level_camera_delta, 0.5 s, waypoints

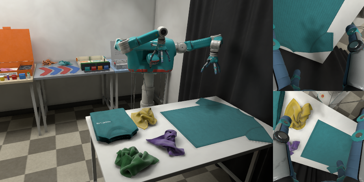R 193 374 1523, 0 100 0, 100 0 5, 126, tips 0 -73 123, 94 0 111, 0 72 123, -94 0 111. L 619 466 1571, 0 100 0, -100 0 -5, 126, tips 0 73 123, 96 0 109, 0 -73 123, -96 0 109. Base. Camera 1615, 1 39 92, 100 -3 0

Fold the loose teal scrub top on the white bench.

R500600500t500500500i503500497r497500497 L499600500500500500500t500500500i500500500r500500500
